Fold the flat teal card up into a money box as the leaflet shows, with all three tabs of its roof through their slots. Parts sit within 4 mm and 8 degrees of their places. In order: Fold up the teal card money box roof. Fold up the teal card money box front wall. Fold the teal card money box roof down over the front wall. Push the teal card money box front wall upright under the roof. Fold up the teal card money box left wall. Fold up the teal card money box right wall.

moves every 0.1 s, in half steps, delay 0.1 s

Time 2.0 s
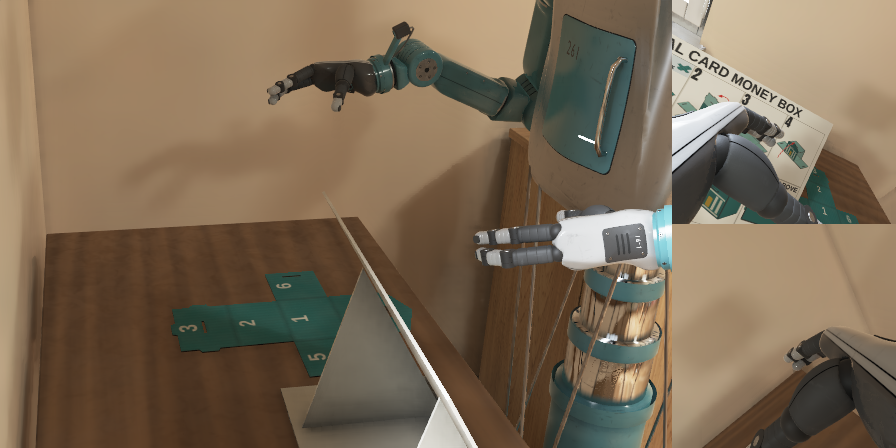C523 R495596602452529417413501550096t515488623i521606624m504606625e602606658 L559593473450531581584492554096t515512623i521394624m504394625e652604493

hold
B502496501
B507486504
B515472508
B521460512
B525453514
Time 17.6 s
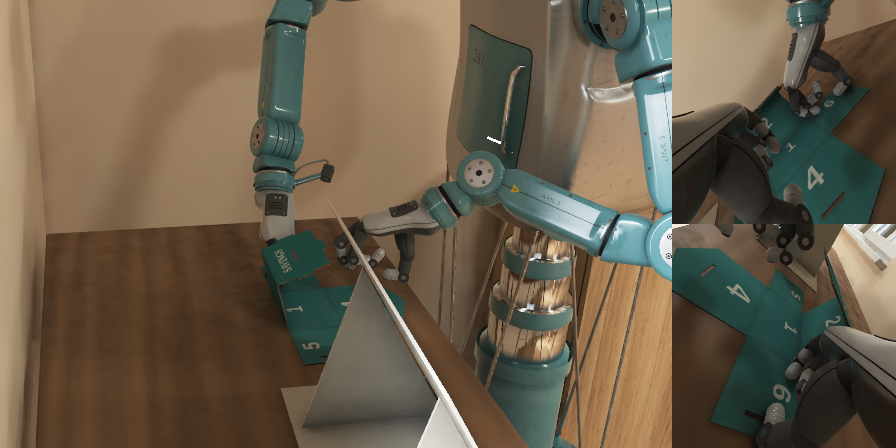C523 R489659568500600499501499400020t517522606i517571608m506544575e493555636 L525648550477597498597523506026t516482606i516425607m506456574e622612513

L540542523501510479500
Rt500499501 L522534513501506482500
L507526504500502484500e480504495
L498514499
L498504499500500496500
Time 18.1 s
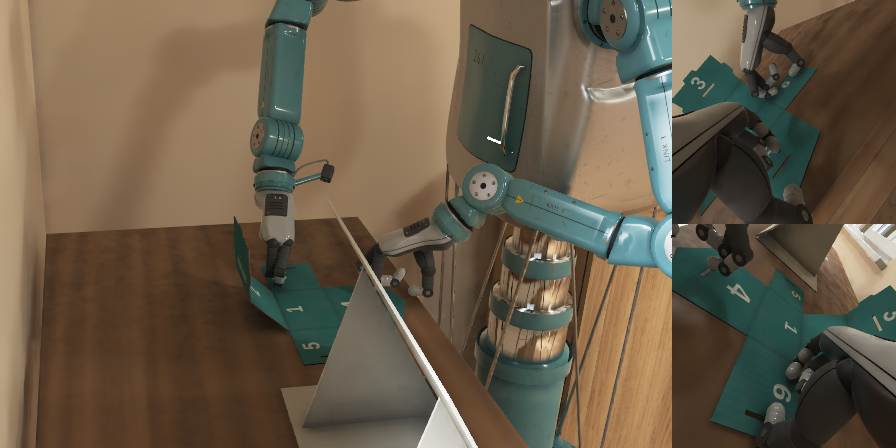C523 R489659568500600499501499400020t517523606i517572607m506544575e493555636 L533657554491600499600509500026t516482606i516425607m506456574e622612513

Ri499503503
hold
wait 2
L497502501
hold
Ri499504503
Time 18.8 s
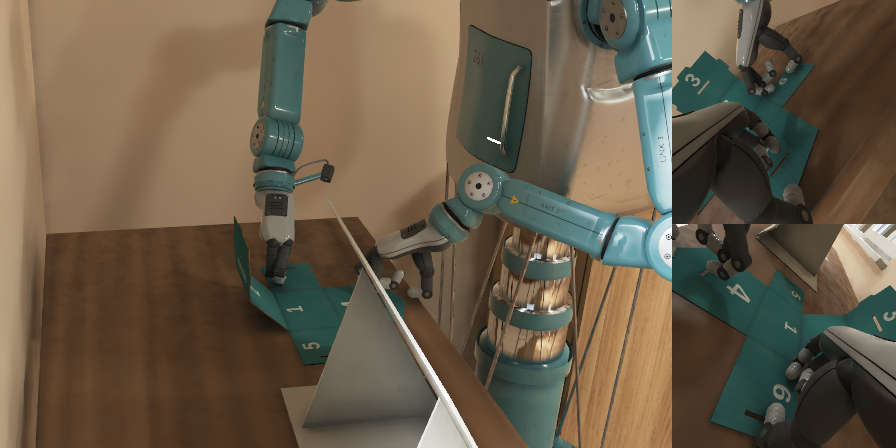C523 R489659568500600499501499400020t517522606i517571607m506544575e493555636 L532658554493600499600507500026t516482606i516425607m506456574e620612513

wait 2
Rt499498501 L499506502
L501512503500498500500
L501514503
L497508501
L494504499
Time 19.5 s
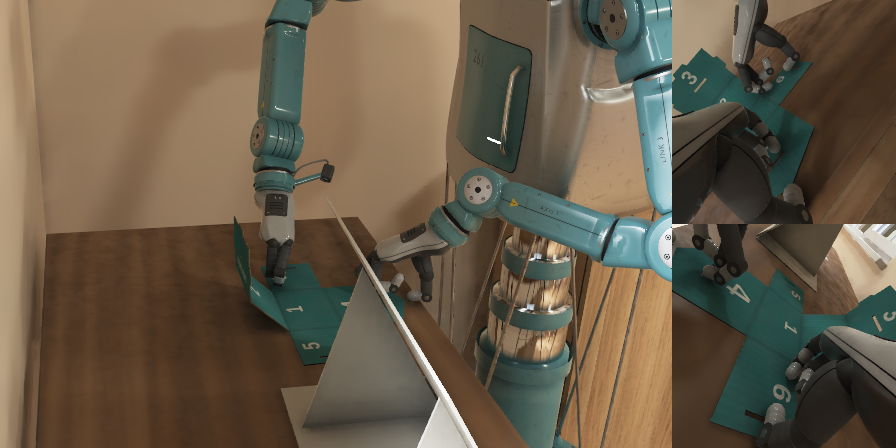C523 R489659568500600499501499400020t517522606i517571608m506544575e493555636 L533659555493600499600507501026t516482606i516425607m506456574e621613514

L490504497t501500500
L489504496
L489504496
hold
L493502496501500503500t500498500
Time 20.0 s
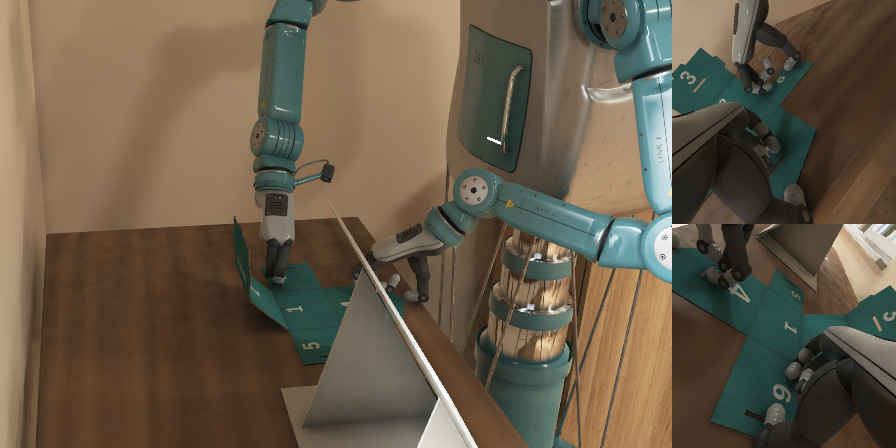C523 R489659568500600499501499400020t516522607i517571608m506544575e493555636 L531659554494600500600506501027t517483607i516425607m506456574e619613514

Ri499505503 L495496497500500512500
L497488498499500521500
L498478499499500530500t500497499
L497466498499500537500
L494458499500500539500
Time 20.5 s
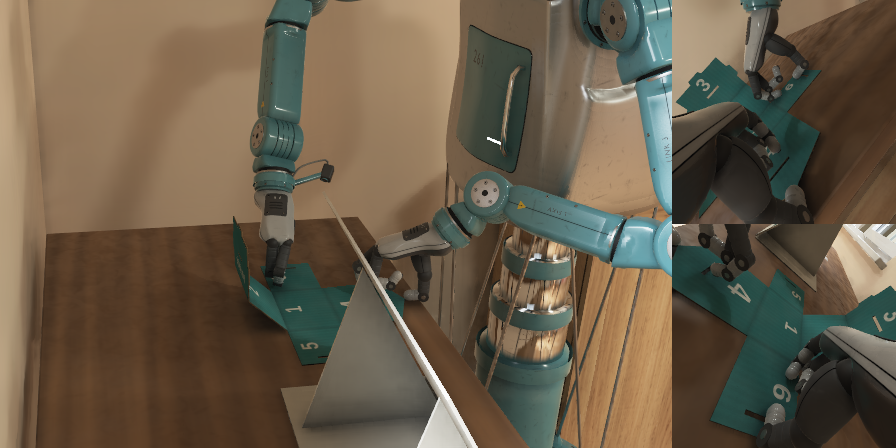C523 R489659568500600499501499400020t516522607i517572608m506544575e493555636 L531657554481598499598519501027t516483607i516425607m506456574e625612514

Rt500499500 L489450498501500538500t500496498
L484444495500500532500
L475438492500500528500e508496502
L460436488499500521500e481504489
Ri499504503 L445438484499500513500e456510481
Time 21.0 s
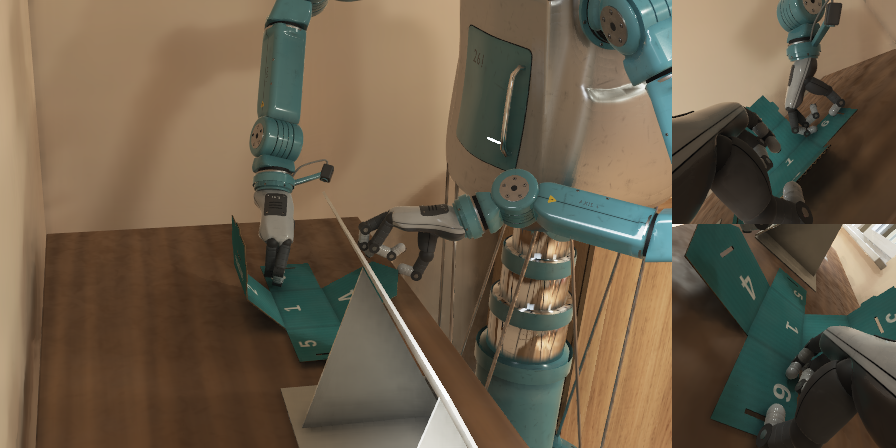C523 R489659568500600499501499400021t516522606i517572608m506544575e493555636 L527643553452588500588548500024t517480606i516425607m506456574e634609517

L431448480500500504500e431514475
L421460477499500497500t500501501e411512470
L412476476502500489500t499501501e395510470
Rt501500501 L406494475501500482500t499501501e387504475
L402512473501500479500e386496484
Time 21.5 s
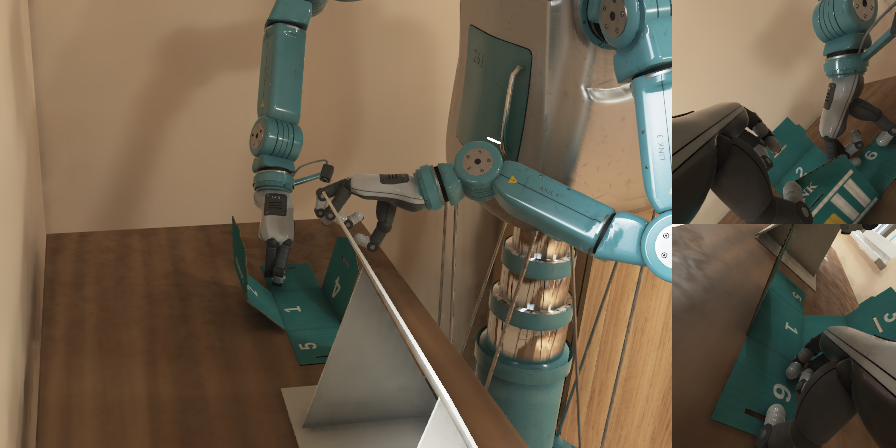C523 R489659568500600499501499400021t516522606i517572608m506544575e493555636 L506631548452588500588548501025t516480606i516425607m506456574e608612509

L409522474501500479500t500501500e397490490
L435500480501500479500
Rt501500500 L466466491501498479500t500501500
L498446508503490476500
Ri499503503 L518442520503482472500
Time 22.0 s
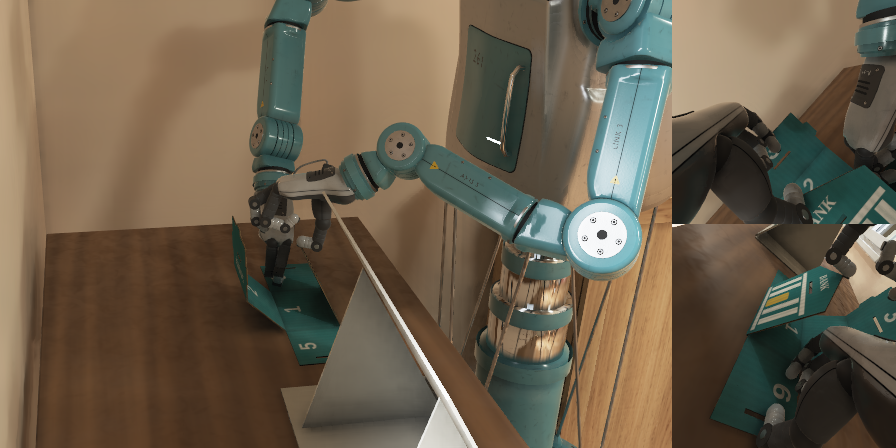C523 R489659568500600499501499400021t517522606i517572608m506544575e493555636 L490629543470595499595530502026t516482606i516425607m506456574e586609508

L527442525502478469500
L527446525501478470500
L519464516501484482500
hold
hold
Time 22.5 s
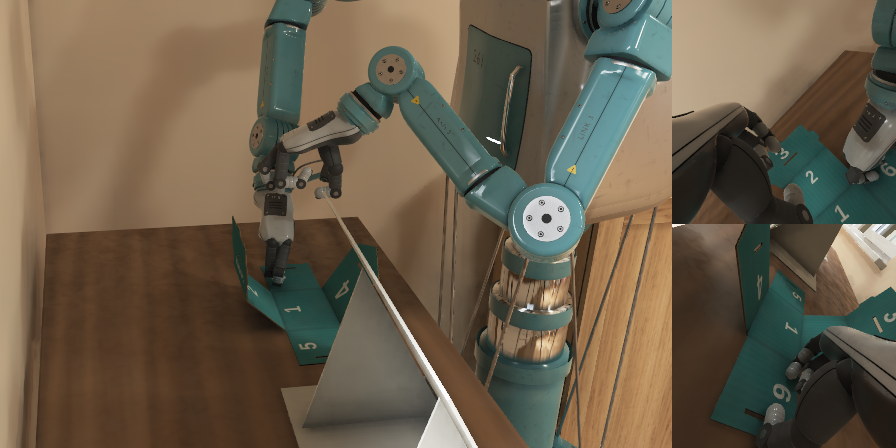C523 R489659568500600499501499400021t517522606i517572608m506544575e493555636 L496617549491600498598509518026t516482607i516425607m506456574e574608514

L498502499
Li500500501
Rt500501500 Lt501501503i500497506m500500504
Lt502509513i500488515m499495523
Lt501519517i502477516m498472544
Lt497526511i504476508m498448542
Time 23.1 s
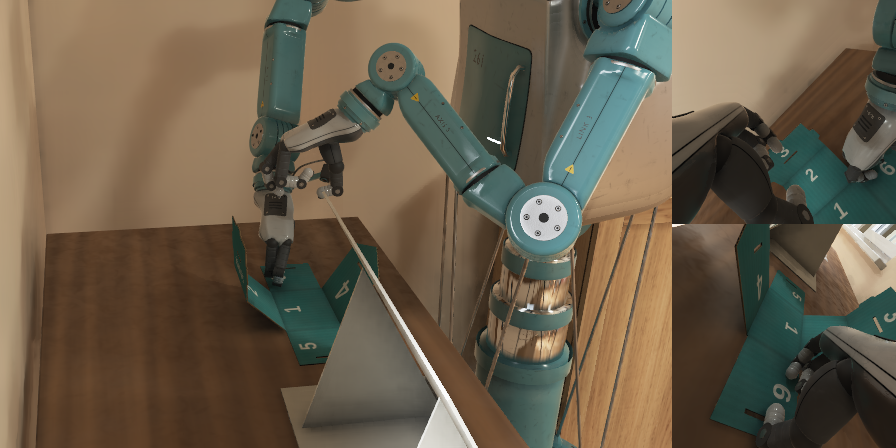C523 R489659568500600499501499400020t517522606i517572608m506544575e493555636 L496617549491600498598509518037t518488616i516415620m505455591e574608515

Lt499520503i505486501m499450524
Li503494499m500469507
Rt499500501 Lt500504500m500483500
Lt499502500
hold
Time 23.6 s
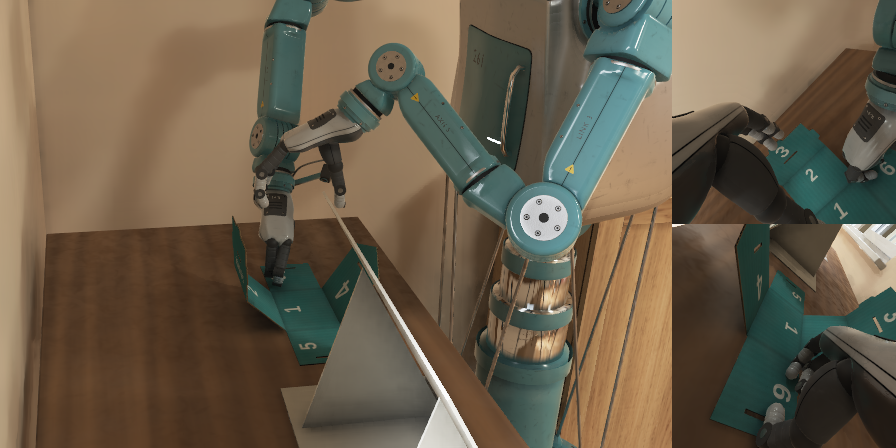C523 R489659568500600499501499400020t517522606i517572608m506544575e493555636 L496617549491600498598509518096t516512623i521394624m504396626e574608515

R502512501503500499500t499500500e503508495 L482506494501502498500
R501512503504500493500e504506489 L462514489500502496500
R502512504503500490500e504506489 L445526486500502496500
R502512504506500490500e503508490 L439534485500502496500
R502514504e503510495 L460546493502500497500
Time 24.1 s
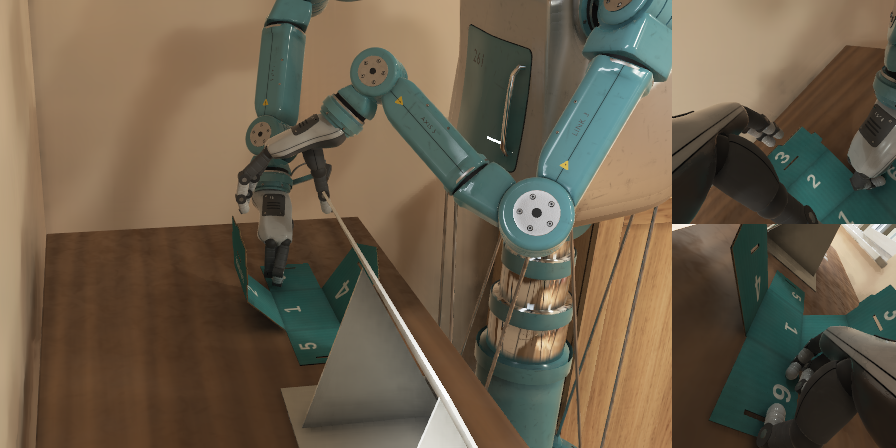C523 R489659568504600499500499400020t516522606i517572608m506544575e493555635 L488621546494600498598506517096t515512623i521394624m504394625e569606516

R504514505504500498500e502508497 L491556504
Ri499504503e502508497 L514552511500498500500
Rt501500500 L523536512
L530514513
L537498515
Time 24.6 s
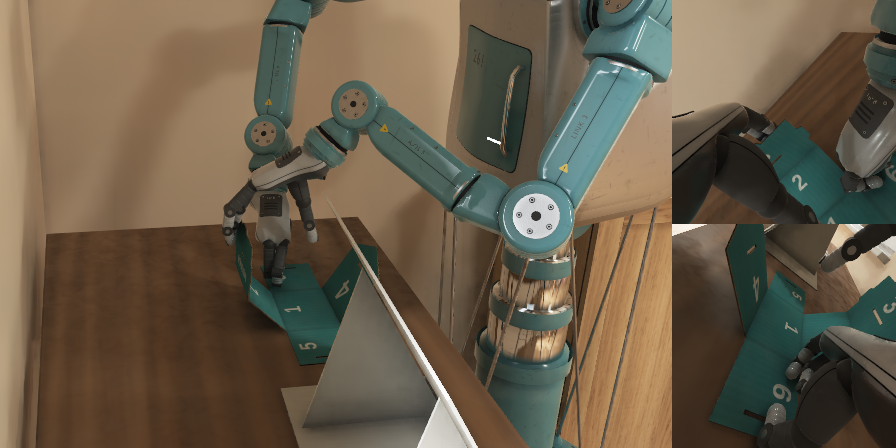C523 R489659568506600500500500400020t516522606i517572607m506544575e493556635 L488631548495600499598505518096t515512623i521394624m504394625e573609517

L545492515
L546492513
Rt500499500 L546496513
L544500512
L544506512500500500500e530506492
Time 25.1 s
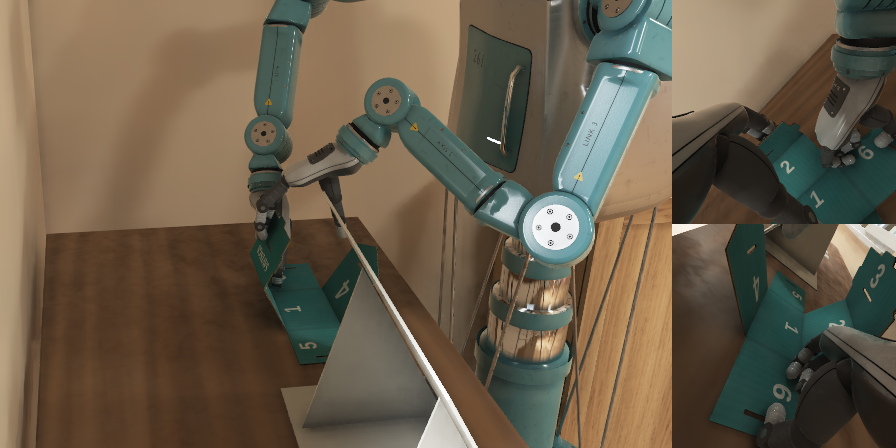C523 R489660568506600500500500400020t517522606i517572607m506544575e493556635 L500630552495600499598505518096t515512623i521394624m504394625e582612517

L544512512
L539518509499500502500
L532524509500500504500
L524528507498500511500i501501500
L516530505497500517500
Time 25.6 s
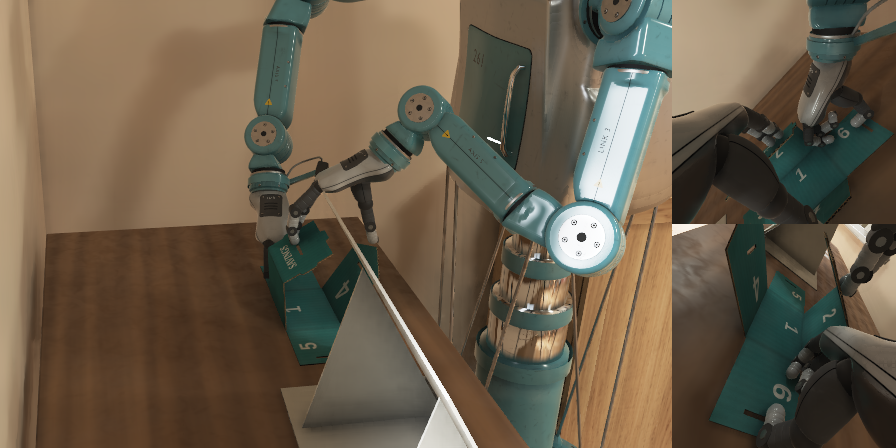C523 R489660568506600500500500400021t517522606i517572607m506544575e493556635 L510633554493600498598508518096t515512623i521394624m504393625e590614515

Rt500500501 L511532502496500519500
L507530500495500520500i500501501m501501501
Ri499503504 L504520500498500515500i500500501
hold
hold
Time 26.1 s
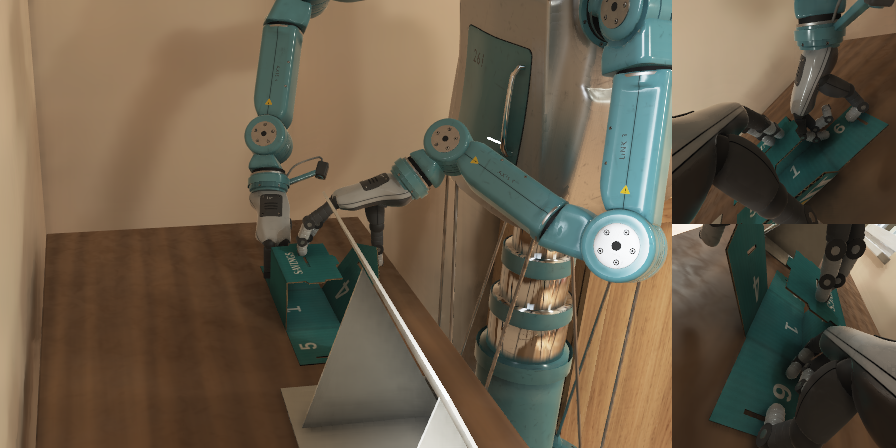C523 R489659568506600500500500400021t517522607i517572607m506544575e493556635 L512640555477597495595524518096t516512623i522394624m504392625e602615514

Lm500502500
Lt500499500
Lt502491501m500502500
Lt503481503
L500502500t503470503
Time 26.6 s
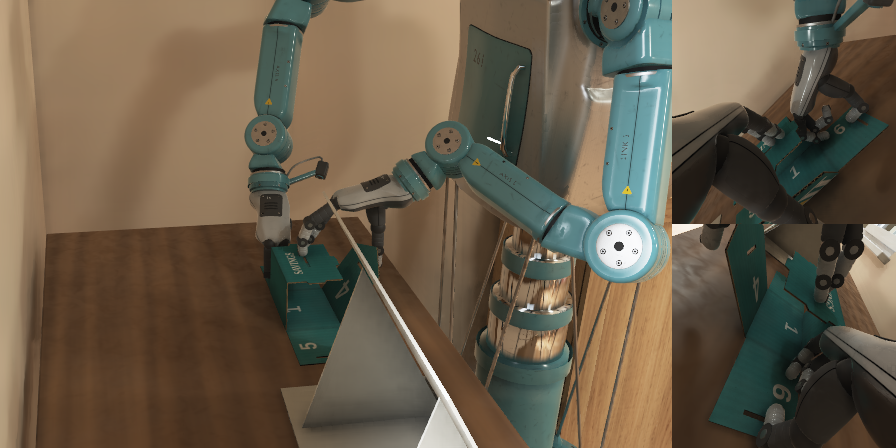C523 R489659568506600500500500400021t517522607i517572608m506544575e493556635 L512640555476597495595524518096t517506624i522395625m504393625e602615514

Lt503471501
Rt500501499i499504503 Lt503474499
Lt502484498
hold
hold
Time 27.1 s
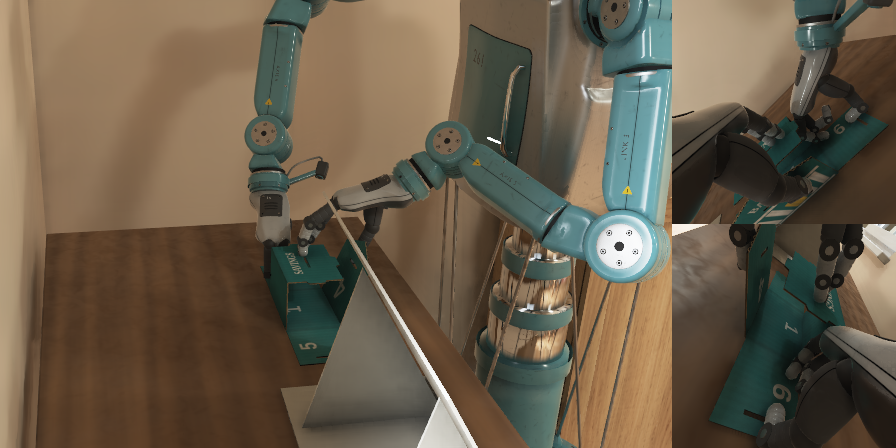C523 R489659568506600500500500400020t517523606i517572608m506544575e493556635 L512640555476597495595524518061t521470625i522395625m504393625e602615514

Rt500499500
hold
hold
Lt499515500
Lt500501500
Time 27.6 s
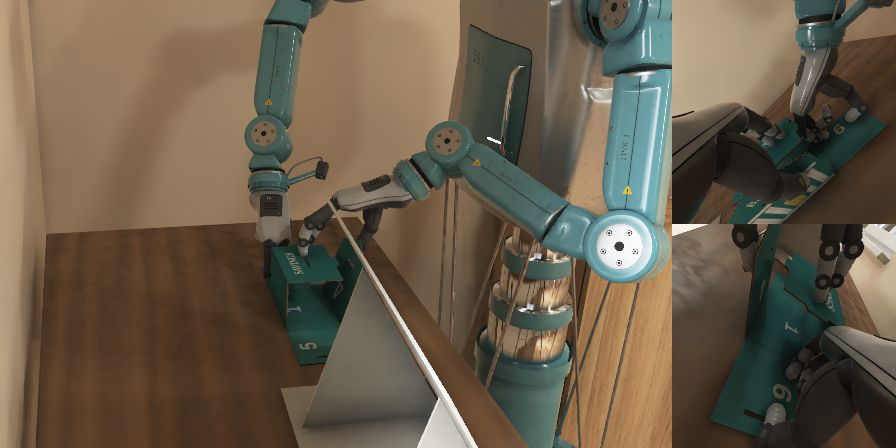C523 R489659568506600500500500400021t517522606i517572607m506544575e493556635 L512640555476597495595524518059t521468625i522395625m504393625e602615514

Lt502477495
Lt503473492
Lt502473490
Lt501475488
Lt500478487
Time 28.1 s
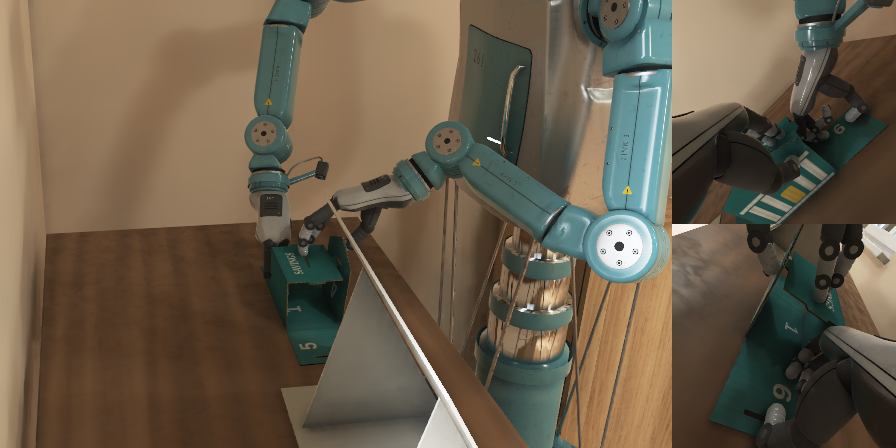C523 R489659568506600500500500400021t517522606i517572607m506544575e493556635 L512640555476597495595524518032t523441615i522395625m504393625e602615514

Lt500479486
Lt500486490
Lt499493494m500504501
Rt500500501 Lt499506501m500505501
Lt498509505
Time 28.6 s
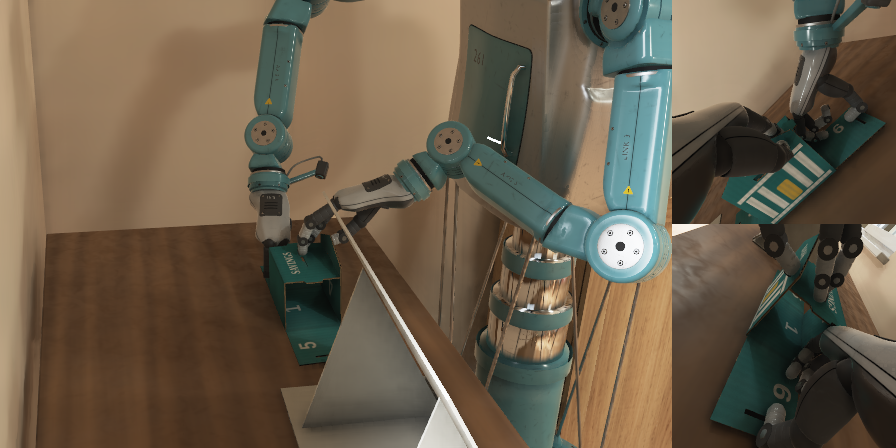C523 R489659568506600500500500400021t517522606i517572607m506544575e493556635 L513640555476597495595525518023t523431610i522394624m504391625e602615514

Ri499503504 Lt505512507m500499500
Lt503527513i500499500
Lt502528511
Lt499527508
Lt506516503
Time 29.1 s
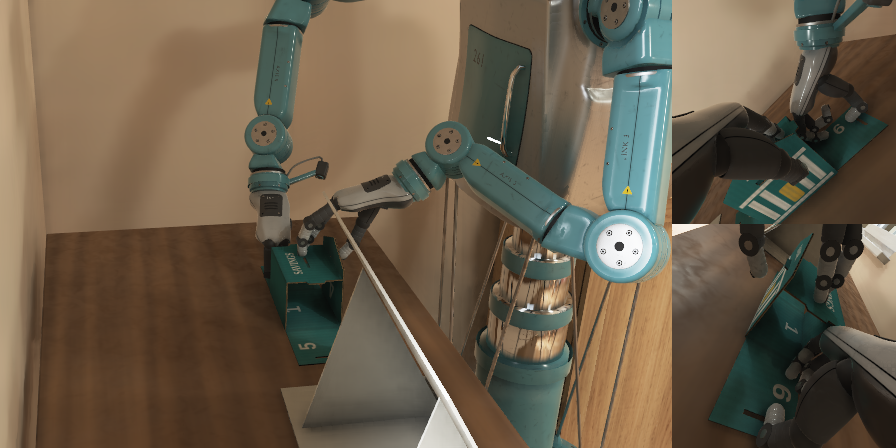C523 R489659568506600500500500400021t517522607i517572608m506544575e493556635 L512640555476597495595524518054t526462625i522394624m504391625e602615514

Lt506520501
Lt504521499
Lt501521498
Lt501515498
Rt500500499 Lt502509499
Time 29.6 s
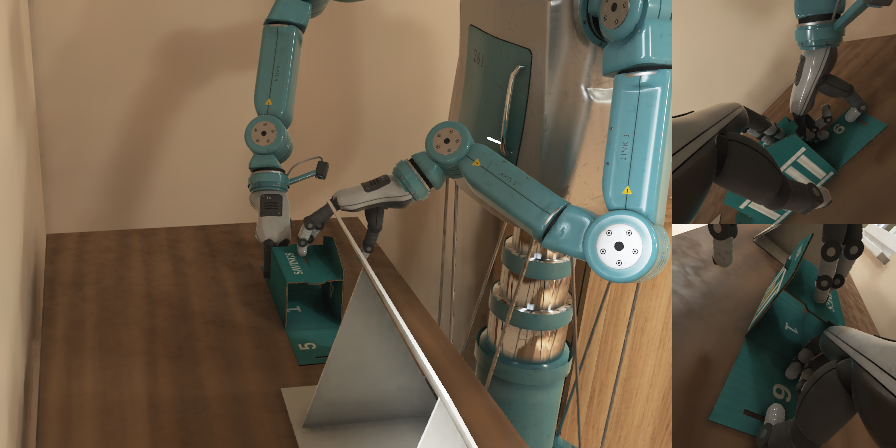C523 R489659568506600500500500400021t517522607i517572608m506544575e493556635 L512640555476597496595524518087t531494625i522394624m504391625e602615514

Lt504499499
Lt506495499
Lt506493498
R504512505t500497501i499507503 L498500499t505495499
R503506506i499508503 L495490497t503497499
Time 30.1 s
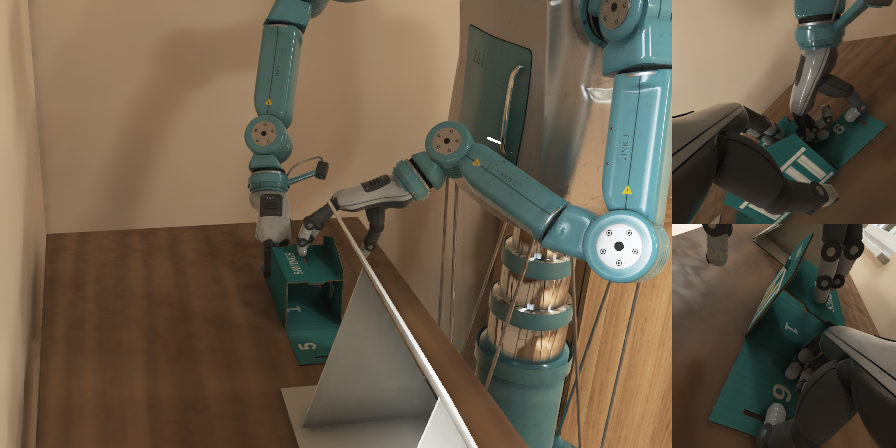C523 R489659568506600500500500400021t517521606i517572608m506544575e493556635 L512640555476597496595524518082t539490623i522394624m504391625e602615514

R504500509i499509503 L493480491499500497500
R506494517 L494476475500500496500
R503488523 L493480456501500494500
R486466515491502507500i500502500 L497486431501500491500e497472447
R472442500486502512500t499499500i500497498 L497490407502498489500e503462432
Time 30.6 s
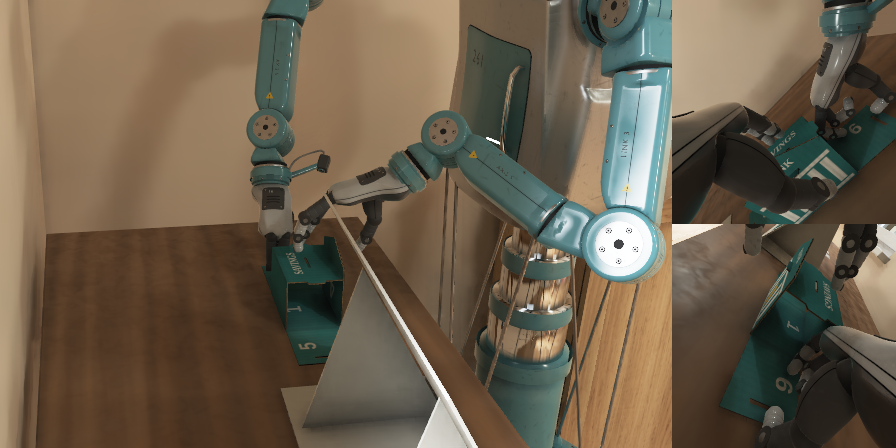C523 R488656572505600499500499400028t517519607i516581610m506544575e491552641 L511635546481598496596519518081t540489623i522394624m504391625e600611508

R490426494489498510500i500495497 L496492397503496488500e510456432
R518420490500490504500i501495498 L497494396503496488500e512454437
R531430483506488501500 L496504400503496488500
R530448476512490500500 L492514412503496488500
R521474473512494500500 L489522436503496488500
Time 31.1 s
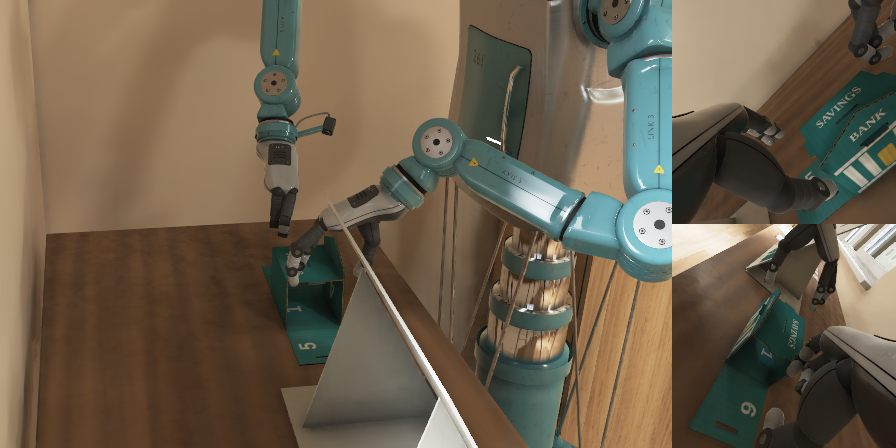C523 R491637568500600498507498400026t516518607i517575608m506544575e492535639 L510635520492600498597508521081t540489623i522394624m504391625e602600492

R511494474510498499500e520480447 L490528457503496490500
R508504475510500499500e516498458 L490532471502496492500
R508506475509500501500e513502466 L490532473500496493500
R505512480506502501500e508512475 L492522482500498496500
R502518489e503516488
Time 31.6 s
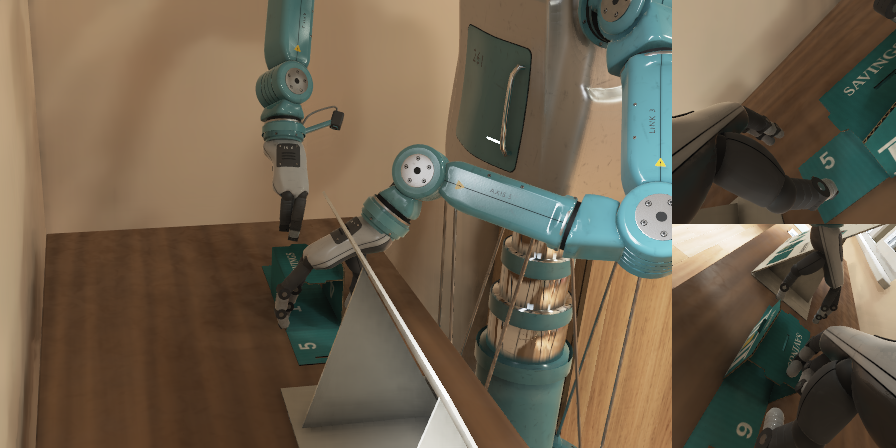C523 R493638562499600507507507400026t516518607i517575608m506544575e496533629 L508643511500600500597500524081t540489623i522394624m504391625e600599491

R501520498e499520495
R500520500500500500500e498518499
R498512499
Ri499501501
R501508503 L500502500
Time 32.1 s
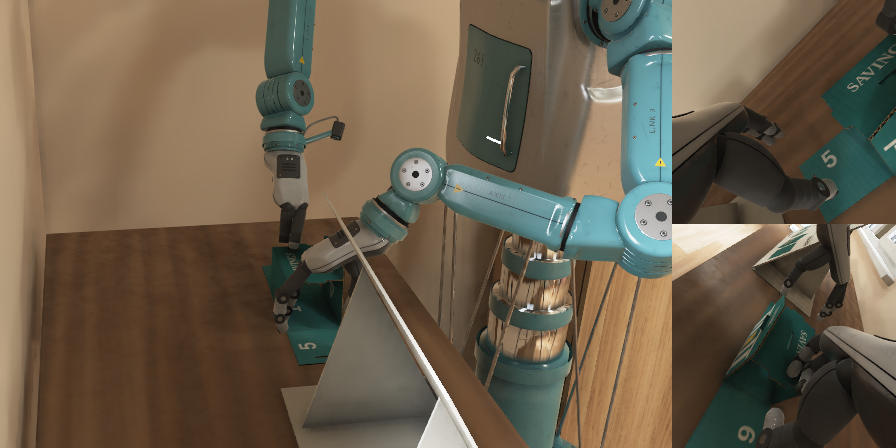C523 R493641562499600506507506400025t516518607i517574606m506544575e496536628 L508643511500600500597500524081t540489623i522394624m504391625e600599491

Ri499502502
Ri499503502
Lt501500500
Ri499504503 Lt499502500i499500500m500505500
Lt492509502i497500500m500529497
Lt484517502i495500500m501554479
Ri499504503 Lt480518500i495500500m502552459
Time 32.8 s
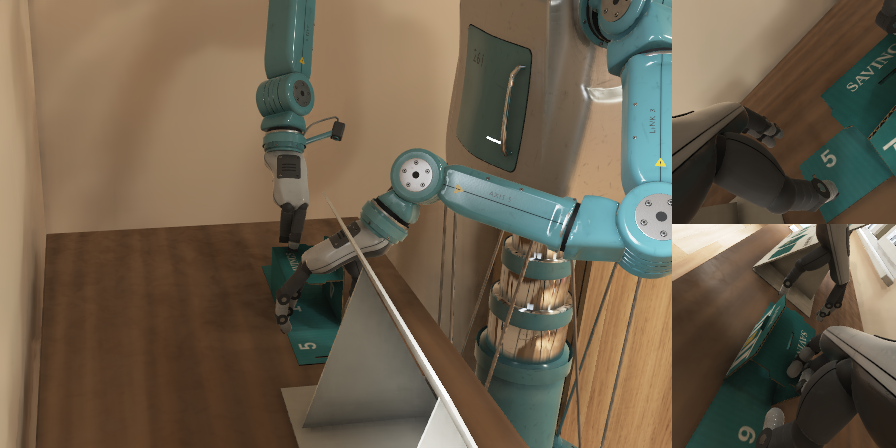C523 R494641562499600506507506400025t516518607i517574606m506544575e496537628 L508643511500600500597500524077t536495624i519394624m504412623e600599491

Lt484514498m502532459
Ri499505504 Lt490507498
hold
Ri498506504 Lm500501494
Lt499501500
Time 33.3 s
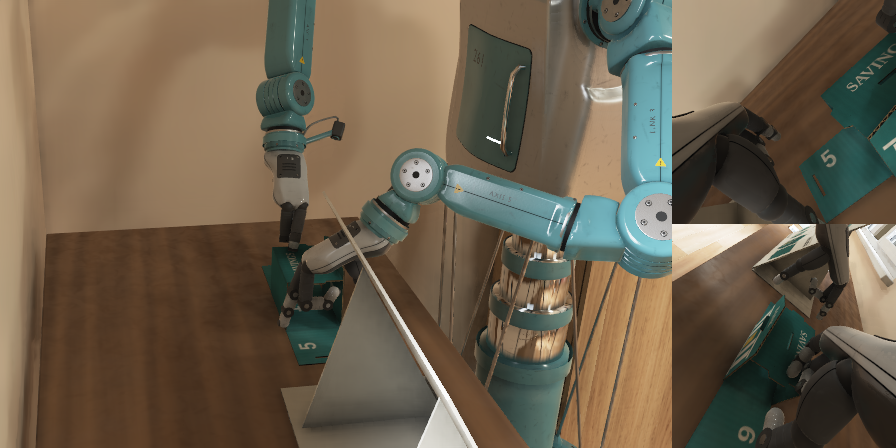C523 R494640562499600506507506400025t516518607i517574607m506544575e496537628 L508643511500600500597500524071t516512623i515394624m506456578e600599491

hold
hold
Ri498507503
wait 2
Ri498507503
hold
R500510504i498508504 L499510497t500494502i500506502
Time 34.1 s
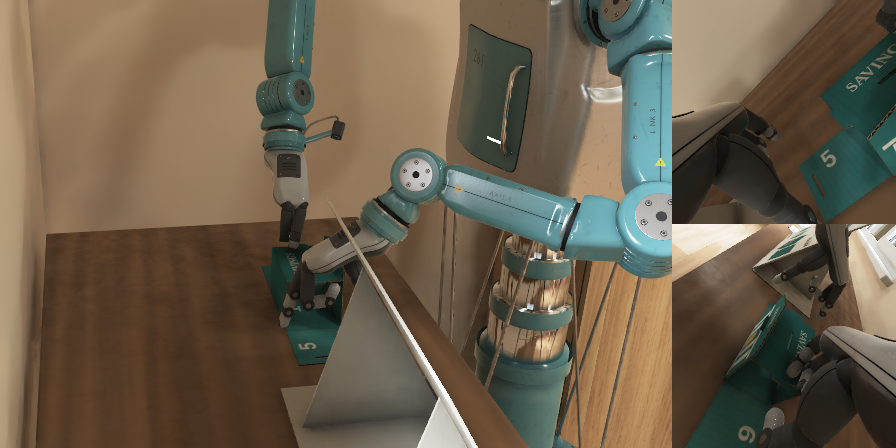C523 R494640562499600506507506400026t516518607i516574607m506544575e496536628 L508643511500600500597500524072t515512623i515394624m506457574e600599491

R499510509 L500530496i500510503
R498510511i498507503 L501542494t500498501i500505502
R496510514 L501542494t500498500i500502500
R495510516 L499534495t500492502i500506501m500500498
R494512518 L498528499t500485503i500513502m500500497
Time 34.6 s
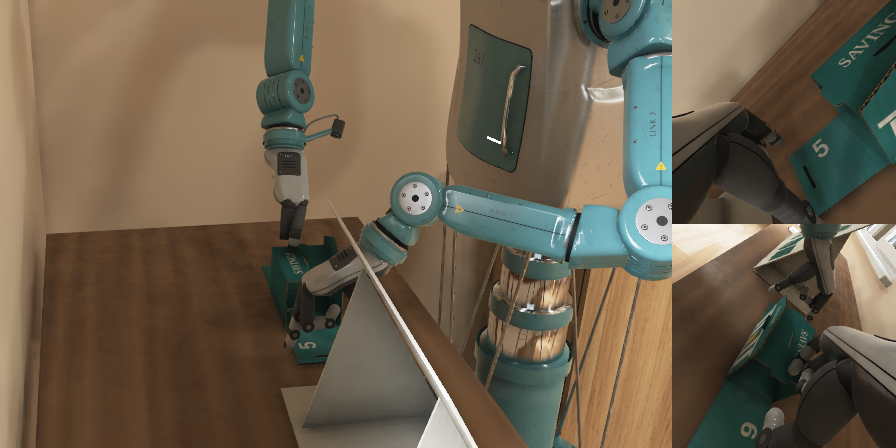C523 R494640563499600505507505400028t516518607i516579608m506544575e495536630 L508651510500600500597500524062t515508624i516404627m506457574e601601493

R496512514i499502503 L500522500t500482503i500514501m500500497
Ri499501503 L500516500t500488501m500500497
R499512506i499500503 L498510499t500493501i500503500m500500497
Lt500499500i500497499m500500497
Ri499499502 Lm500500497
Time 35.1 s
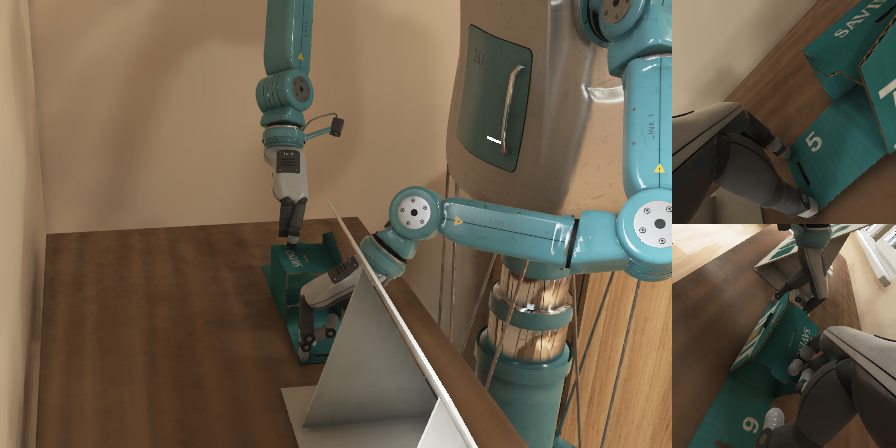C523 R493640565499600505507505400028t516518607i516578608m506544575e494536631 L508654509499600500597501524035t515490628i516423629m506457569e602602494

Ri500499502 Lt500499500i500497500m500500497
Ri500498502 Lm500500497
Ri500498501 Lt500499500i500497499m500500497
L500500500i500497499
Ri500498501 L500496500m500499498
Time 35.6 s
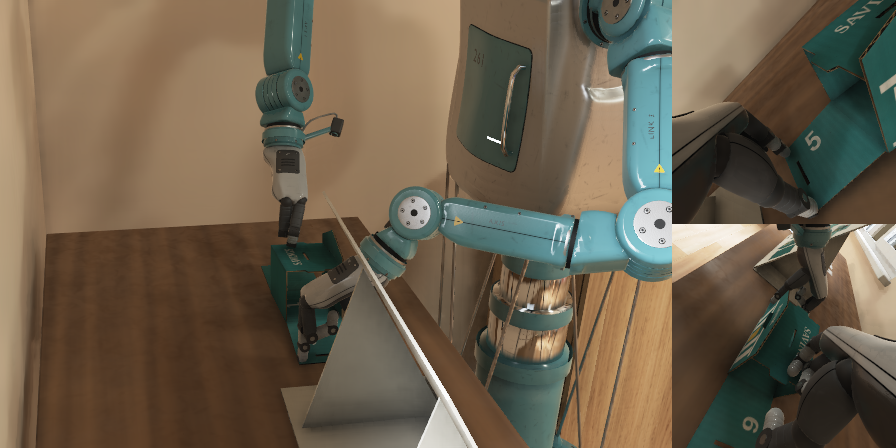C523 R493640565499600505507505400027t516518607i516576608m506544575e494536631 L508654510500600500597501524035t515490628i516422629m506456564e602602494

L501496498t500501500
L500496500m500499499
L500498500i500495499
hold
Li500496499
hold
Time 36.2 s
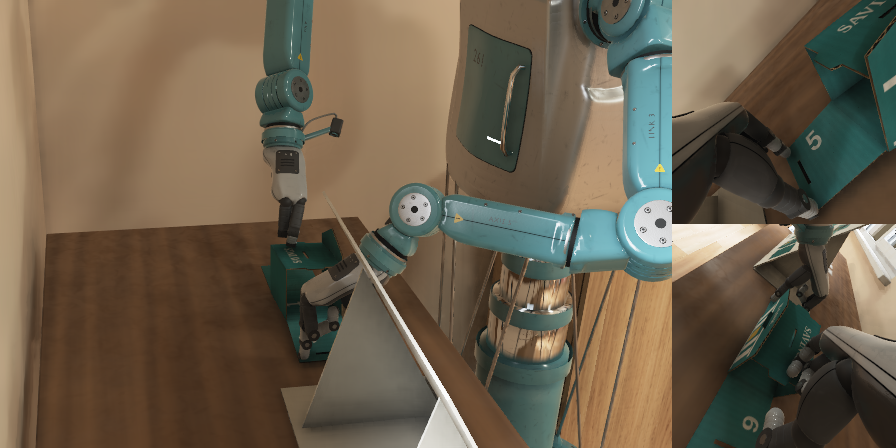C523 R493640565499600505507505400026t516518607i516575608m506544575e494536631 L508653510500600500597500524037t515491628i516422629m506455563e602602494

hold
Li499495499
Ri500500501 Lt500507499i499488499m500501503
Lt500516497i499478497m500500506
Lt500520496i500475495m500502508
Lm500501508
hold
Lt500503499m500499503
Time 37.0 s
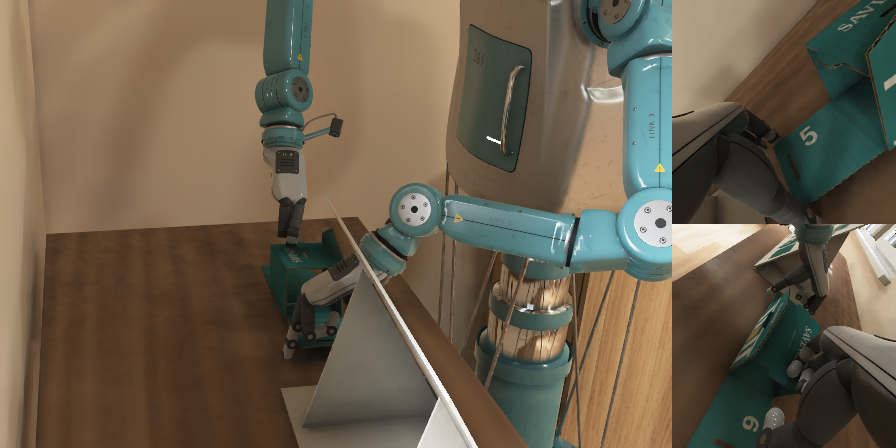C523 R493640565499600505507505400026t516518607i516575607m506544575e494536631 L508653510500600500597500524067t515509624i515397625m506457571e602601494

hold
hold
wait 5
L498506499t500494501i500504501
L498510499
L500510500t500495501i500504501
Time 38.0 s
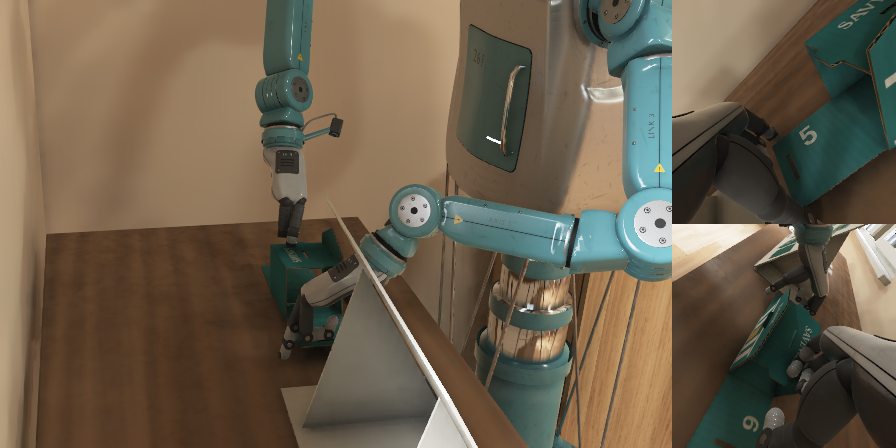C523 R493640565499600505507505400026t516518607i516575607m506544575e494536631 L508654509500600500597500524065t515508624i515398625m506456574e602602494

L500506500
hold
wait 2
Lt500494500i500506500
Lt500490499i500512497
Lt500488494i500512494
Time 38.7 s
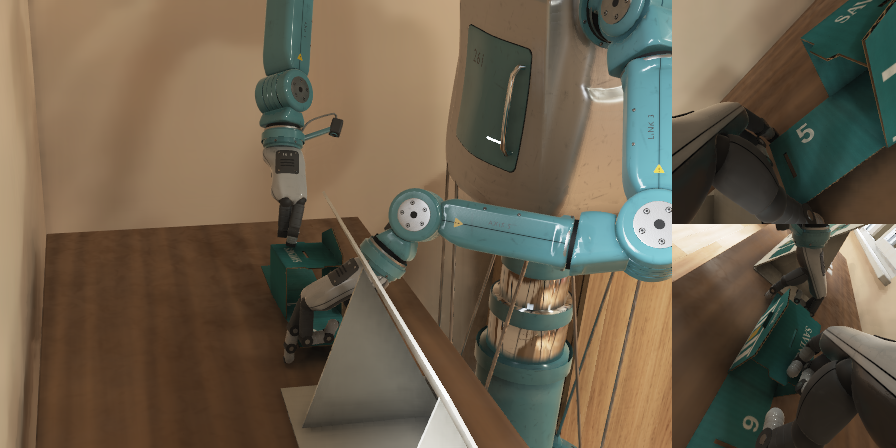C523 R493640565499600505507505400026t516518607i516575607m506544575e494536631 L508655509500600500597500524056t515502624i515405626m506456574e602602494

Lt500488487i500511487
Lt501490491i500509490
Ri499501502 Lt500493499i500507498m500500499
Lt500486496i501513494m500500497
Lt501481493i503517492
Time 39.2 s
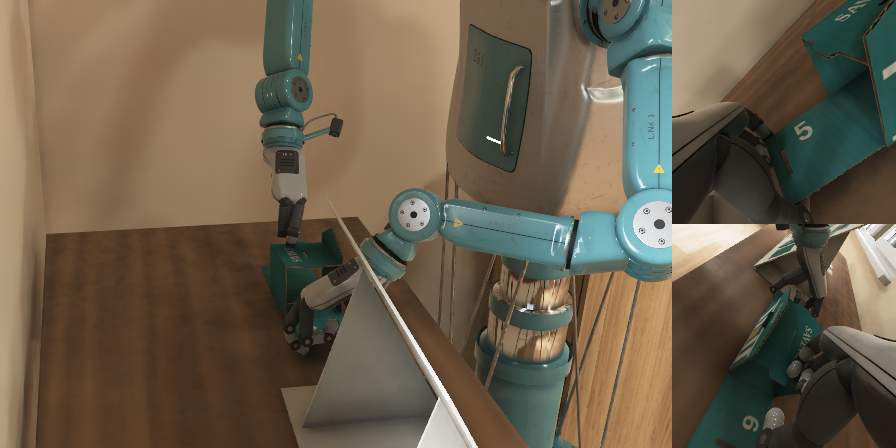C523 R493640565499600505507505400026t516518607i516575608m506544575e494536631 L508655509500600500597500524029t516484615i516424614m506456573e602602494

Ri499502501 Lt501481492i503516491m500500497
Lt501484496i502512496m500500497
L500500500500502500500t501487492i502511494m500500497
Lt501492494i501507496m500500497
Ri499502502 Lt500496496i500504497m500500497
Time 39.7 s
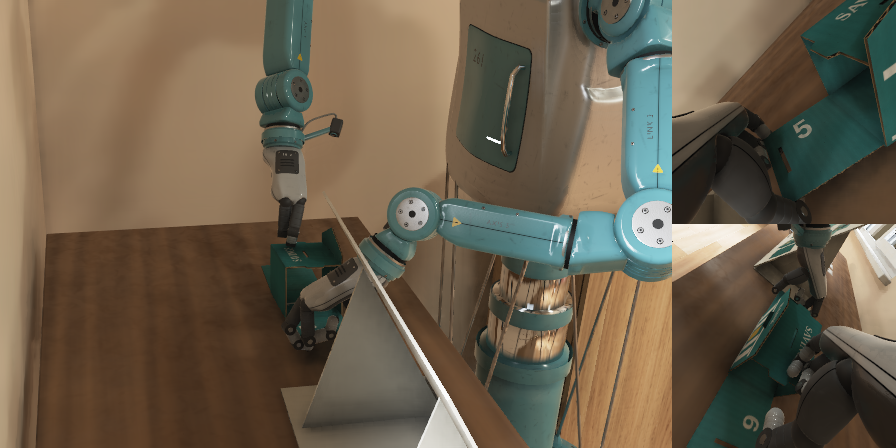C523 R493640565499600505507505400026t516518607i516575607m506544575e494536632 L508655509501600500597499524021t517479607i517428608m506456569e601602494

L498502499t500499499i500502499m500500497
L498504499t500500501i500501500m500500497
L500506500t500501501i500501500m500499498
R502510501 L499502502t500502500i500501500m500499500
R504510493 L499494506i500501500m500500502
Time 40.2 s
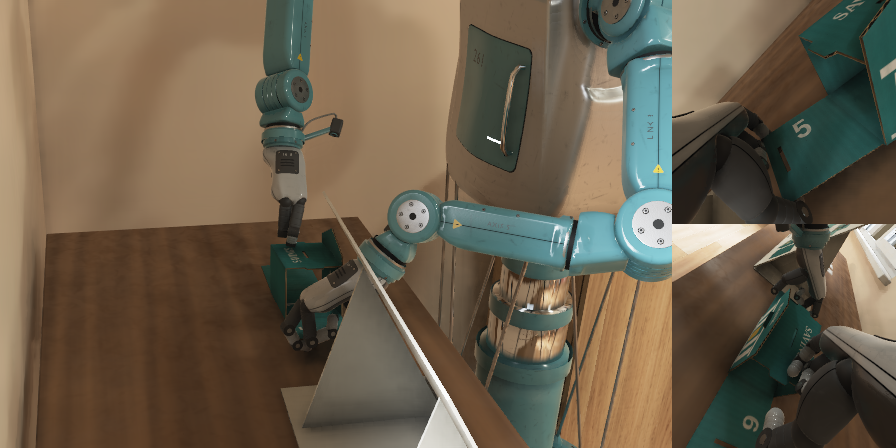C523 R493640565499600505507505400026t516518607i516575607m506544575e494536631 L508656509501600500597499524024t517480607i516426607m506455565e601602494

R505510487 L496482511m500501504
R505512487 L494470518t500501500i500500499m500501504
R505510491 L492462525m500500504
R505510496i499503503 L491458532m500500503
Ri499504503 L488460540i500500501
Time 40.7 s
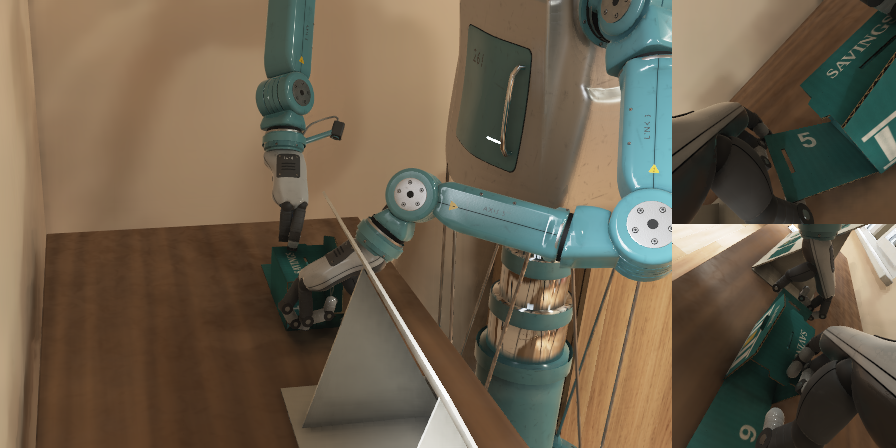C523 R493641562499600506507506400025t516518607i517574607m506544575e495536629 L507649514500600500597500524026t517482607i516426607m506456570e600602495

L489468547t499501500i499497501m500500502
R503510502503500499500i499505503 L489478547
Ri499506503 L489486542
L490494533t500501500i500499500
Ri498507504 L494500522
